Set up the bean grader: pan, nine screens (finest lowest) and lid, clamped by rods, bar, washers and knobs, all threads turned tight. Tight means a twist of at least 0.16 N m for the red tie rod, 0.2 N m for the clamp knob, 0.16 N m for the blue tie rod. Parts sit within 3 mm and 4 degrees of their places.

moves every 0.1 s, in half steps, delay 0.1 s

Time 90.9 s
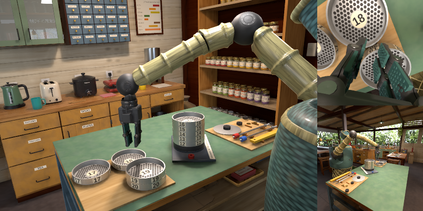C516 R464596468501600500597499476024e575494471

R414536458e422548465
R419538462e428550468
R439540470
R464540483
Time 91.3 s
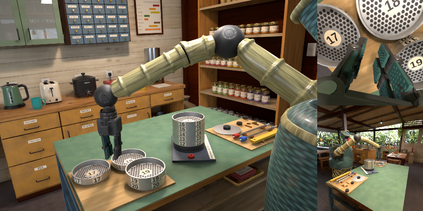C516 R445604459501600500597499476024e557505464

R487532494
R498514501
hold
hold
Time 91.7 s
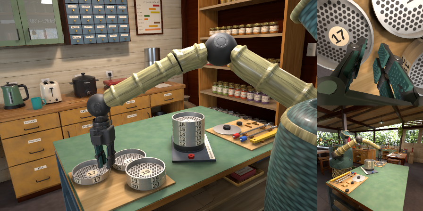C516 R440611456501600500597499476024e551510461

R500518500
R500536500
R502542499e493520509
R502536499
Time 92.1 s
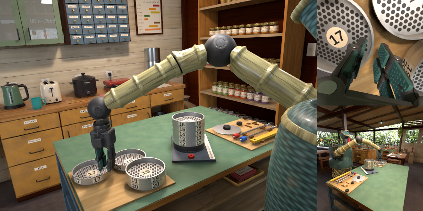C516 R440614456500600500597500476024e551511462

R501522502
hold
hold
R502498499500500500476
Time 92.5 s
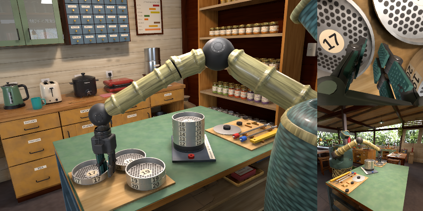C516 R440620456500600500597500476024e550514463

hold
hold
hold
R500500500
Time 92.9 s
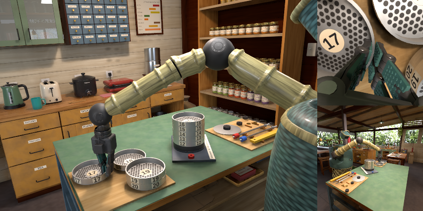C516 R440619456500600500597500476006e550513463

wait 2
R500478500
R505454502
R521436512e532462508
R543430521e551452520
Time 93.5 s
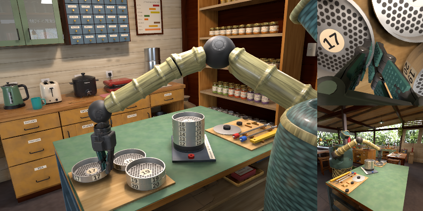C516 R440615457501600500597499476006e551511462

R566438532e569444527
R581446540e581444531
R586452542e583448533
R587454544500500500500e587452531
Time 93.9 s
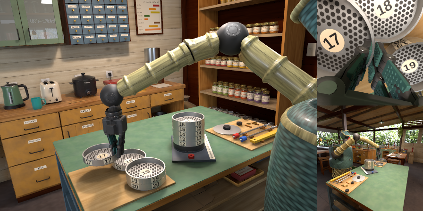C516 R454602463500600500597500476006e565499467

R587454544e588456529
R587454544e589458526
R587454544e589462524
R587454544500500500500e593466523
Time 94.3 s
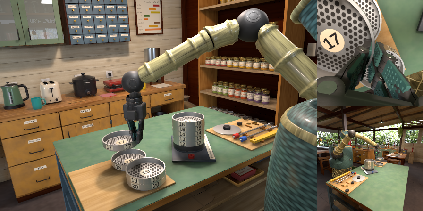C516 R473592472499600500597501476006e584489474

R589456543e594470520
R592460545e593474519
R590464545e593478519
R590466547e595482518
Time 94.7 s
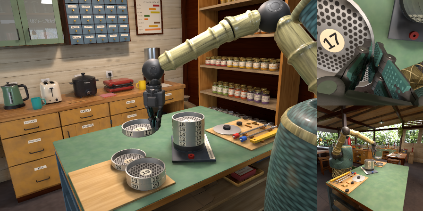C516 R493583482499600500597501476006e605483478

R593470548e596488515
R595474548e598492513
R595478548500500500500e598496513
R595480548e597498511
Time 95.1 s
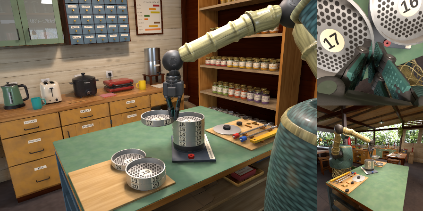C516 R513577492499600500597501476006e626480482

R595486548e596504509
R595490548e594508510
R585496543e585512509
R572504537e570514507
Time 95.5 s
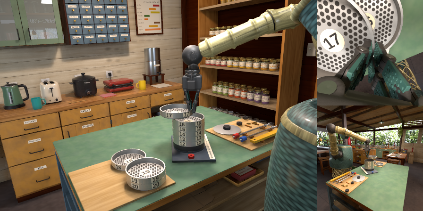C516 R534574502499600500597501476006e648481484

R548522523502500499500
R524530513
R506520504
hold
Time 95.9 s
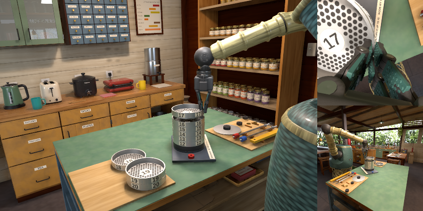C516 R545577508499600500597501476006e658483486

R500498500
hold
hold
R499502498
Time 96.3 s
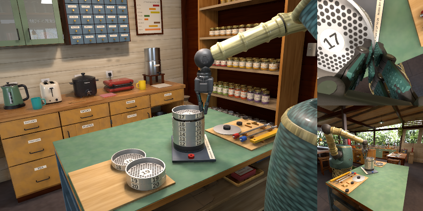C516 R545578508499600501597501476006e658483486

R499506498
R500508500501500502500
R500506500
R500506500
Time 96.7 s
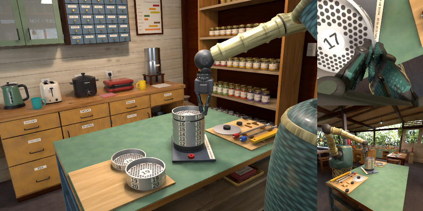C516 R545580508499600501597501476006e658483486

R499506498
R499508498
R499508498
hold
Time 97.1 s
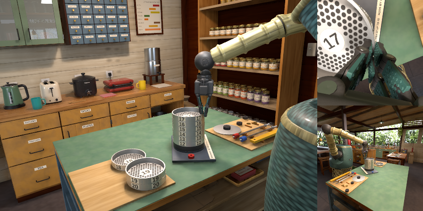C516 R545581508499600501597502476006e657484487

R500498500
hold
hold
hold
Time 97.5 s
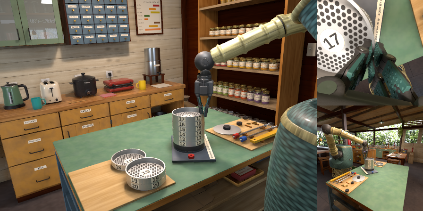C516 R545581508499600501597502476006e657484486

hold
hold
R499500498500500500518
hold
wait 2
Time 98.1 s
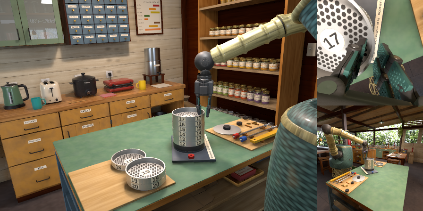C516 R545581508499600501597501476024e657484486

R500496500
R500476500
R495456498
R480442490e493486486
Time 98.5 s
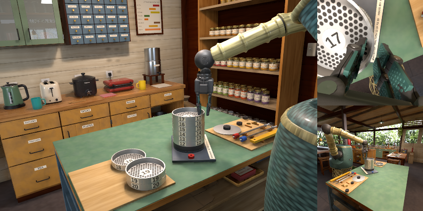C516 R545578508499600501597502476024e658483486

R459442480e472484486
R432462468e440482487
R409484457e415484487
R400502454499500498500e401490490
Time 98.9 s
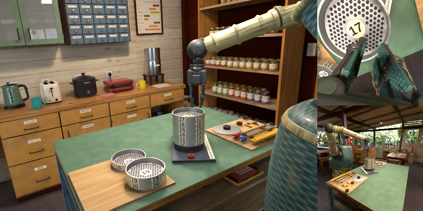C516 R534568503499600501597501476024e651479482

R401512454e402494492
R405524457e404502493
R407536458e404508493
R412550460e406516497
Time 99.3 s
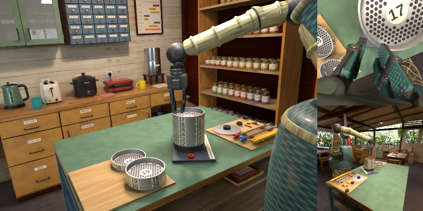C516 R513571493500600500597500476024e629478480

R415560464e408520498
R423568467e411526499
R426574469e413530498
R428576470e412534497
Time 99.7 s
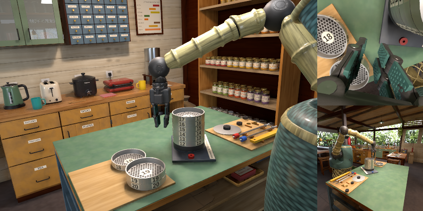C516 R495585485500600500597500476024e608482479

R428578470500500500500e414538496
R433578472e418542495
R441576476e427542496
R463566485
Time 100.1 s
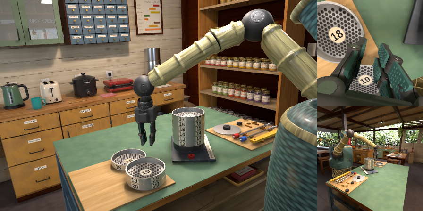C516 R479602479501600500597499477024e589491478

R484550495
R497528499
R500508500
hold
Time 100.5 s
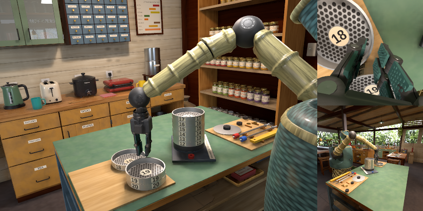C516 R475611478500600500597500476024e581496478

hold
R500518500
R502536499
R501542497e489518510
R500536500
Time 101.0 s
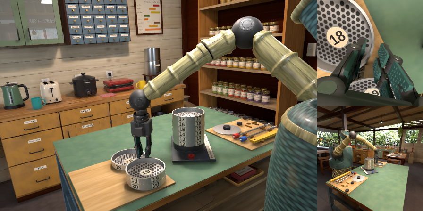C516 R475614478500600500597500477024e579497478

R501522502
R500506500
hold
R500498500500500500476
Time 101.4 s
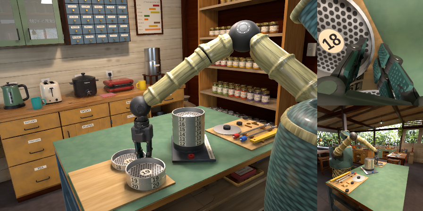C516 R475620478500600500597500476024e578500480

R500500500
hold
hold
hold
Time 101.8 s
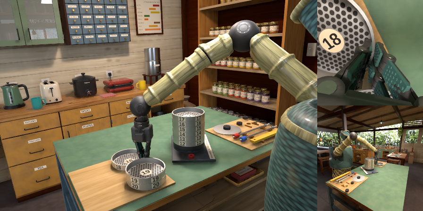C516 R475620478500600500597500476006e578500479

hold
R500478500
R502456499
R508430506e533472497
R519414512e549466500
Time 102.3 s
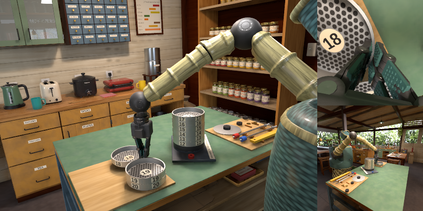C516 R476613478501600500597499477006e579497479

R536412524e563462504
R550416529e572462507
R556420534e577464507
R557422535e576466505
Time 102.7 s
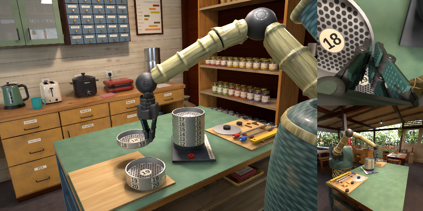C516 R484595483500600500597500476006e592490479

R559424535500500500500e576470505
R561428536e577472503
R567434536e580476504
R574438536e584478505
